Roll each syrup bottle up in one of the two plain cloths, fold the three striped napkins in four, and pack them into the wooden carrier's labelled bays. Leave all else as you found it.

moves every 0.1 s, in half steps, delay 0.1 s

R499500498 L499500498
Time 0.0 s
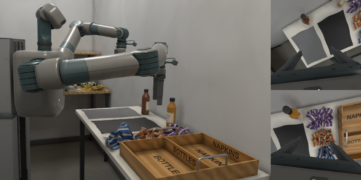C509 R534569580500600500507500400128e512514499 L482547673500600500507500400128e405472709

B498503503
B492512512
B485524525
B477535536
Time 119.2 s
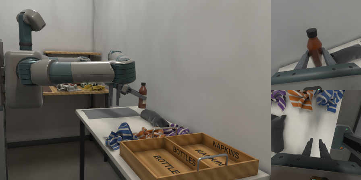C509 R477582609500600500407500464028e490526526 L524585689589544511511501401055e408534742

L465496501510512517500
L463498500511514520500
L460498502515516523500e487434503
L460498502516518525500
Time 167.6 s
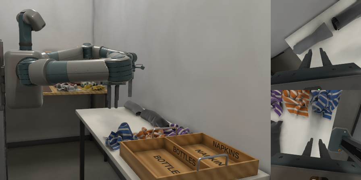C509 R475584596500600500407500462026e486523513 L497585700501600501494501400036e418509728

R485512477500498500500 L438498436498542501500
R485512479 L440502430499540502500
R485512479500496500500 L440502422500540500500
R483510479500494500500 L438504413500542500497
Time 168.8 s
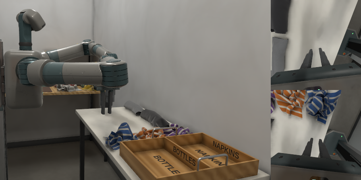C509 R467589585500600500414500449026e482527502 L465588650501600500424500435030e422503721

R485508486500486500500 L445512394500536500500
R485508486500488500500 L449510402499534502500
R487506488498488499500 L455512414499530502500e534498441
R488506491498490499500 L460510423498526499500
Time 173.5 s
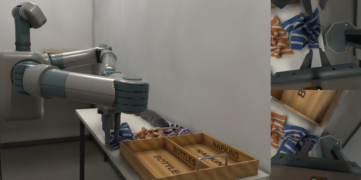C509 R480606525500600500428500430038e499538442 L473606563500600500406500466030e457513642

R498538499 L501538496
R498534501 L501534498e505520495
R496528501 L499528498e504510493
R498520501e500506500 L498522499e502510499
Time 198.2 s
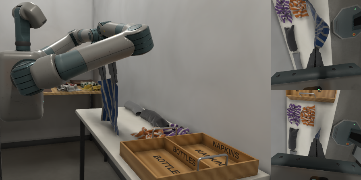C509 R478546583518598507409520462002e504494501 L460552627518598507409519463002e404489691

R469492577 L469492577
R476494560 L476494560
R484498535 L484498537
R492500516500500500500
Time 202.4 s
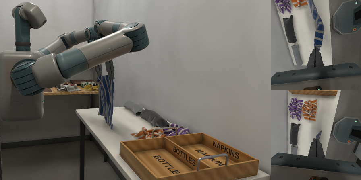C509 R474543593519598508410521462002e501491514 L453549645518598508410520462002e385495701

R504496486 L496496509
R502496486 L494496509
R502498486 L494496509
R502498486 L493498511
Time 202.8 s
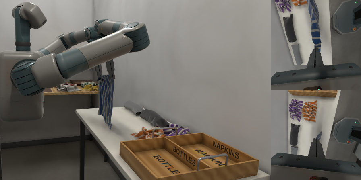C509 R475543591519598508410521462002e501491512 L452548647518598508410520462002e383496702

R504498486e500494485 L493498511
R503498488 L494498509
L497498505
R500500494
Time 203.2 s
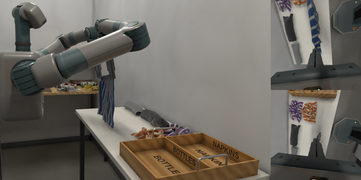C509 R476542589519598508410521462002e501490510 L451548648518598508410520462002e381497703

R498502499 L499502498
hold
hold
R499500498 L499500498
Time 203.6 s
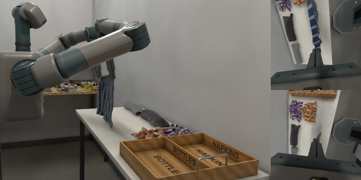C509 R476542589519598508410521462002e501490510 L451548648518598508410520462002e381497703

hold
hold
hold
hold
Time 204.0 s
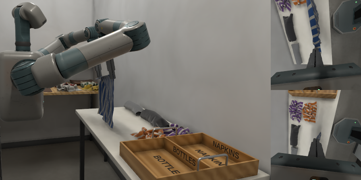C509 R476542589519598508410521462002e501490510 L451548648518598508410520462002e381497703

hold
hold
hold
hold
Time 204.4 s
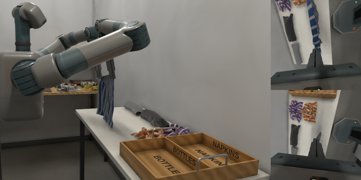C509 R476542589519598508410521462002e501490510 L451548648518598508410520462002e381497703

hold
hold
hold
hold
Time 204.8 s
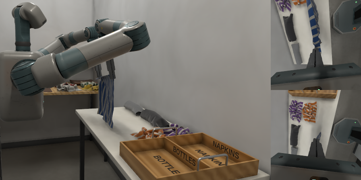C509 R476542589519598508410521462002e501490510 L451548648518598508410520462002e381497703

hold
R496502501 L496502501
R482502512 L482502512
R464504528 L465504524
R448506542 L449506538
R439508552 L441510544501500498500
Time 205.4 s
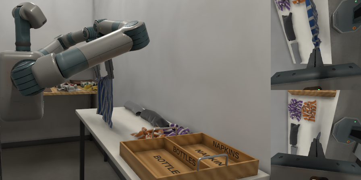C509 R472543592519598508410521463002e501490513 L448548651518598508410520462002e378498704

R441512553 L443512545
R450514547 L452514539
R469520531 L470520527499500502500
R489526518501500502500 L492526516
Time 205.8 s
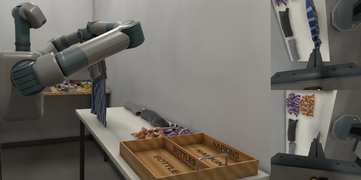C509 R462545601519598507410521462002e496488526 L439550659519598508410521462002e364505708

R513538512500500506500 L513538512497500505500
R530548512498500508500 L530548512496500507500
R542556515497500510500 L540554515496500509500e531512500
R545556516497500510500 L545556516497500510500
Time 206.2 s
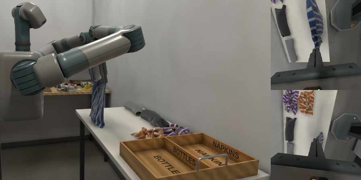C509 R466552604515599506409516462002e499494527 L442558661515599506409516462002e367508708

R545554516497500510500 L547554517498500508500
R545552516497500510500 L547552517498500508500
R547550517496500509500 L547550517498500508500
R549550517496500509500 L549548517496500509500
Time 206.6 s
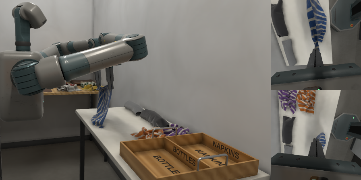C509 R473560607510599504408511462002e501501527 L450566664510599504408511462002e372510708

R551548518497500510500 L551546518496500509500
R553546520498500508500 L551544520497500510500
R553544518498500508500 L553542520498500508500
R551542518496500507500 L553542520498500508500e551508489
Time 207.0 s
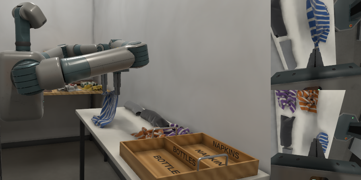C509 R482568611504600502408504461002e503509528 L458574668504600501408504462002e380513707

R551542520497500510500 L553542518496500507500
R553540520497500510500 L553540518497500510500
R555542521497500510500 L555540521497500510500
R558542522496500509500 L556540521497500510500
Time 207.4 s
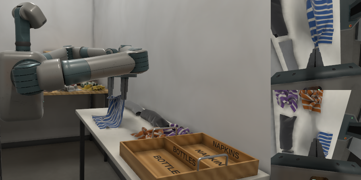C509 R492576615497600499408497461002e504517532 L469581672497600499408497462002e392515705

R560542522495502511500 L558542522496500509500
R560540522495500511500 L560542522495500511500
R560540522497500512500 L560540522497500512500
R560540522497500510500 L560538522497500512500e573516466
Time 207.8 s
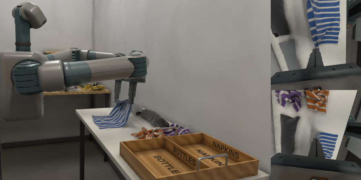C509 R501582619491599496408490462002e503521536 L478588676491600496408490462002e400518702

R556536521497500510500 L556536521497500510500e569514465
R553534520496500509500 L553532520498500508500
R547530517496500507500 L549528517498500508500
R542526515497500505500 L543524516498500508500
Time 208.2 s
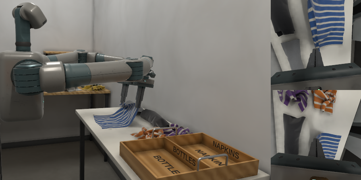C509 R512589623483598494409482462002e498527547 L489594680484599493409483463002e415521695

R532520511497500503500 L534520511498500506500
R525516509499500504500 L525516509499500504500
L514508504
R506504502
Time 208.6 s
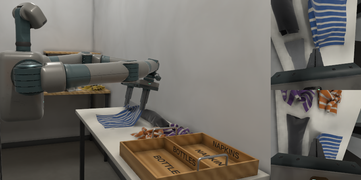C509 R517592626481598492410479462002e494529553 L494597683481598492409480463002e421524691

L501502498
hold
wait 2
R489496495501502498500 L491494496501500498500
R480490491502502494500 L481488493501502496500
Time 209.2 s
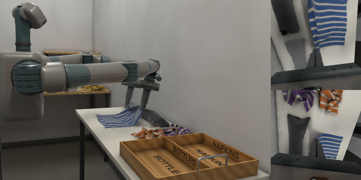C509 R517592626481598493410480462002e494529553 L494597682481598492409480463002e421524691

R469484486503504490500 L472482488502504492500
R460480481504504486500 L465480484502504492500
R452482477506506485500 L461480483503504490500
R448484476507506483500 L457480484504506491500e447482529
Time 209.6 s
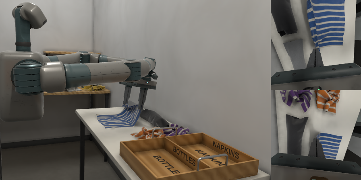C509 R513590624486599494408485464002e498527547 L490595681485599494408483464002e416522694

R446486476507506483500 L455484482504506491500e447482527
R446488477507506483500 L453488481503506490500
R446496477507504483500 L453494483502504492500
R448502478507502483500 L455502484502502492500
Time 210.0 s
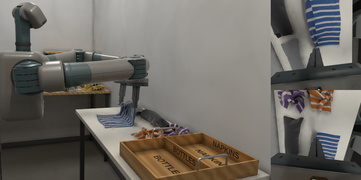C509 R505587620497600498406497466002e503523537 L483592678490599497406490467002e407520699

R448510478507502481500 L455508482502500492500
R448514476507500481500 L455512482503500490500
R446518477507500481500 L453514481503500490500
R446520477507500481500e503490488 L455516482502500492500
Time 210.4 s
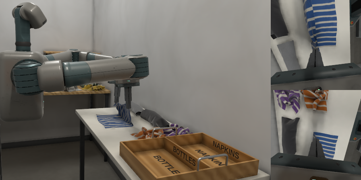C509 R495588616510599503406510468002e505521530 L475593675496600499406496467002e395521704

R449524480508500479500e498486499 L459518483
R453526481506500479500e497490505 L463520484501500498500
R457528482505500481500 L468524487501500498500
R459528483507500481500 L470524488
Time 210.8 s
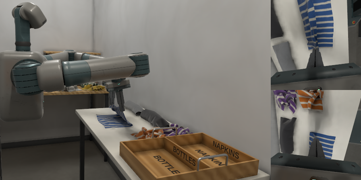C509 R488592613521598507408522468002e505519530 L468596673499600500406499467002e391522706

R463532484507500481500 L474526489
R465534484507500481500 L476528489e484506506
R468536487505500483500 L477530492
R470536488505500483500 L479530492
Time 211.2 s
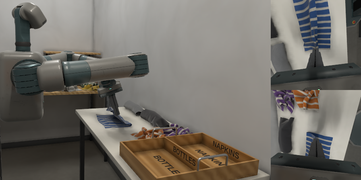C509 R481597611531594511411533469002e504520532 L464600671500600500405500467002e387524707

R472536490505500483500 L482528491
R474534489507500483500 L485528494
R478530490506500485500 L487526494
R480526491506500487500 L487524494
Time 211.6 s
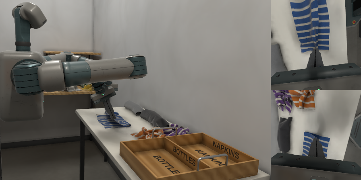C509 R477603609541590514415543470002e502523537 L461605670500600500405500467002e386525708

R482524491504500486500 L489524495
R481524493504500486500 L491522496
R483520493503500488500 L491522496
R486518492504500491500 L491520496
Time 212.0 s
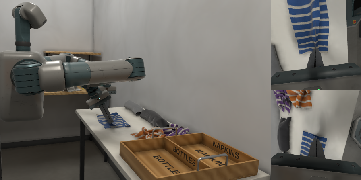C509 R473607608548586516418550472002e500525542 L459609670500600500406500467002e385527708

R489514493504500493500 L493516494
R493512494502500494500 L495512497
R495508497501500496500
L499504498
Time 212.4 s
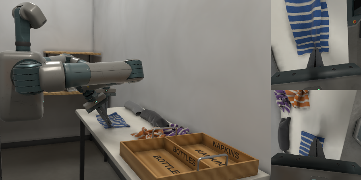C509 R471610607552584518421555473002e499528545 L458612669500600500406500467002e384529708

hold
hold
hold
L501502498
L501506498
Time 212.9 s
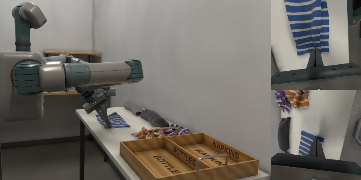C509 R471610607552583518421555473002e499528545 L458613669500600500406500467002e384529708

hold
R499500498500500500512 L499504498500500500512
R501500498 L493502496
R504498499 L487500494500500500518
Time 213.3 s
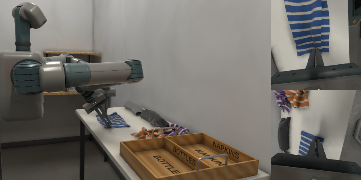C509 R471610607552583518421555473014e499528545 L458613669500600500406500467014e385529708

L485500494
R500498500 L485500494502500501507
R495494497 L487502494
R491488496501500498504 L489502495500500500506
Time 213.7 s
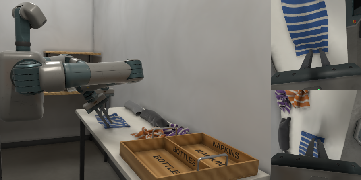C509 R472610607552583518421555473014e499528545 L456613669500600500405500467030e383529709

R485480494 L489500495
R479476492 L491500496
R477474492500500500500
R476472489 L497500497
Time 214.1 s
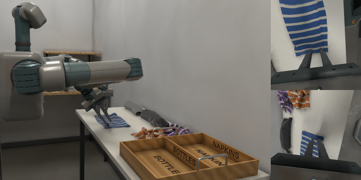C509 R469606607553583518422556473018e498526546 L454613668500600500405500467036e382530709

R478466490 L499494498
R480462491 L499484498
R483458493 L499468498e498480499
R485456494e493462502 L499452498
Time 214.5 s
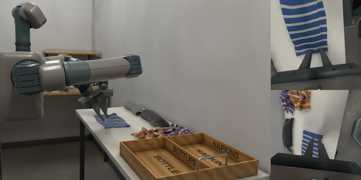C509 R466600605553583518422556473018e497523547 L454612668500600500405500467036e382529709

R491454496e490440499 L499438498
R495456497e486426498 L499434498
R499468498e488442497 L499450498
R499484498e495468497 L499472498
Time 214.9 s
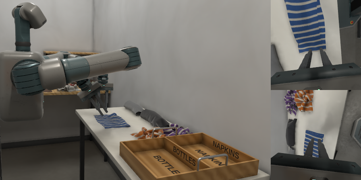C509 R464592605553583518422556473018e495511547 L454601668500600500405500467036e380524709

hold
hold
hold
hold
R502500492499500502500 L503500490500492500500
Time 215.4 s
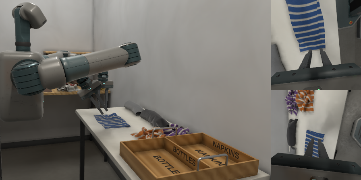C509 R464591605553583518422556473018e495510547 L454599668500600500405500467036e380523709

R508498486498500506503 L505500483500486500500
R512496476498498508500 L509500473500478500500
R518494472497498510500 L513498468502474501503
R519494468497498510500 L514498464502470501500
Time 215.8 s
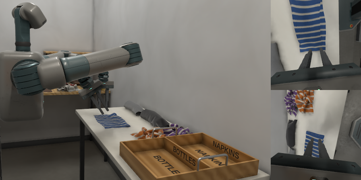C509 R466591602549585517420552471021e498509542 L456599665500600500410500457037e384523708

R522494464497498512500 L515498460501466498500
R525494459494498513500 L518500457501464498500
R528492458494498515504 L519500453500462500500
R531492454494498515500 L520498449500460500500
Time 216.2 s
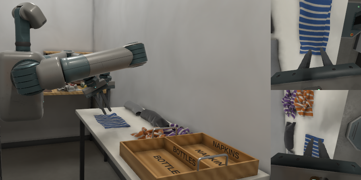C509 R471589596543589515416545469025e502509530 L459599658500600500420500439039e390522706

R531492452494498515500 L520498449500458500500e546490483
R532492450496498515500 L520498449500456500500e546486481
R534492451496498515500 L520500447500456500503
R534492449494498515500 L522500448500456500500
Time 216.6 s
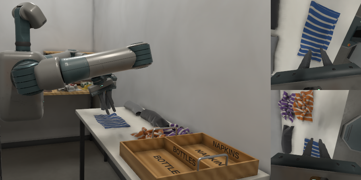C509 R476588588534593513413536467025e507510516 L462599650500600500438500421041e398520703

R536492450494496515504e512500414 L522500448501456498500
R536494450494496513500e510500416 L522500450501458498500
R536494450496498514500 L519500451500458500500
R534496449494498513500 L518500455500460500500
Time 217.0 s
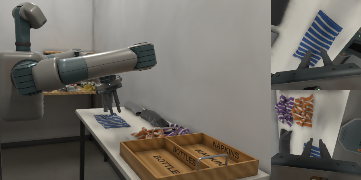C509 R482587581527596511411529464029e509510505 L466599642500600501457501410042e404519700

R536496451494498513500 L518500457500464500500
R534496451495498511500 L517500459499466498500
R536498451497500512503 L517502461498468499500
R538498450497500512500 L517506461500470500500
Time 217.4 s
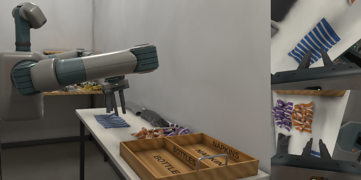C509 R489586572519598508410520462032e510512489 L470599634500600500480500402042e413519696

R540498449495500511500 L518512463500470500503
R543498445496500509500 L518516461500470500500e538498475
R546500444496500509503 L516520463501468498500
R546500442496500509500e490508437 L517520461501468498500
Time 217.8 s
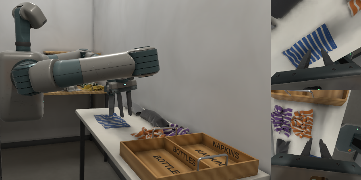C509 R497585563512599506409513462035e509514477 L473601628500600501499501400045e419519692

R548500442495500511500e489506441 L517522461500470500500
R548498442495500511500 L518524463498472499500
R548498444496500509503 L517526465498472499500
R543498447496500507500 L514526469501474498500
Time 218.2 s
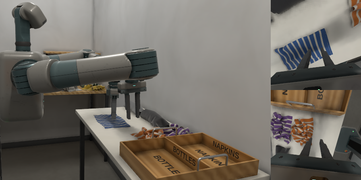C509 R504585554506600503408507462038e507515469 L476604622500600500514501401045e424520688

R539500452496500507500 L514526471500476500500
R536500458496500507500 L511524474500480500500
R533500463 L510520478500482500500
R527500470497500503500 L507516483501486498500
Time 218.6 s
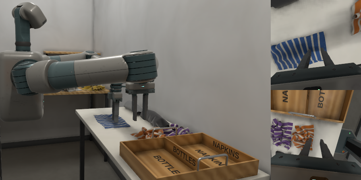C509 R512585546501600501408501461038e505517461 L479609617500600501529501404045e430523684

R519500476499502502503 L506514487501490498500
R510500486499500502500
R504500493
hold
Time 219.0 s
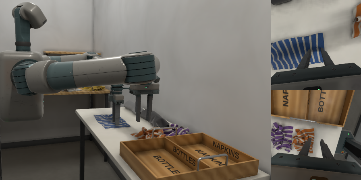C509 R515585543500600500408500461041e505517459 L480610616500600501533501406045e432524683

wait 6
R498500501
R497500503 L498500501
hold
hold
